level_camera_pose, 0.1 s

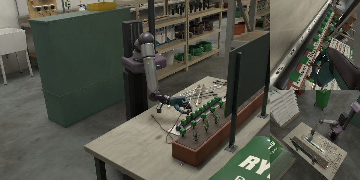R 274 757 1464, 48 25 -84, 87 2 50, 0, tips 19 36 106, 19 57 108, 6 45 62, -10 43 56, -22 42 51. Base. Camera 845, -2 38 93, 100 6 0
R569689616548525416587502550000t500500500i500500500m500500500r500500500l500500500 B500500500

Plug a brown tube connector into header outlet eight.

R569691616548525416586502550000t502514492i503485490
